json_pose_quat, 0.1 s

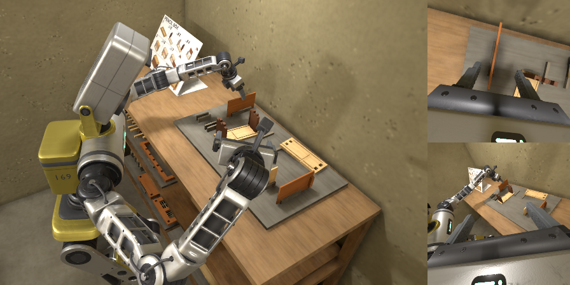R 418 -253 482, 21 90 -37, 96 -27 -11, 110. L 595 463 147, 42 18 -89, 39 -92 0, 72. Base. Camera 221 -852 1014, 15 74 -65, 99 -16 5
{"right": {"position": [0.418, -0.253, 0.482], "rotation": [0.373, -0.679, -0.475, -0.417], "gripper": 0.110}, "left": {"position": [0.595, 0.463, 0.147], "rotation": [0.045, -0.953, -0.192, -0.230], "gripper": 0.072}, "base": [0.000, 0.000, 0.000]}

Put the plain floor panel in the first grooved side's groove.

{"left": {"position": [0.592, 0.476, 0.146], "rotation": [0.047, -0.952, -0.198, -0.230], "gripper": 0.047}}
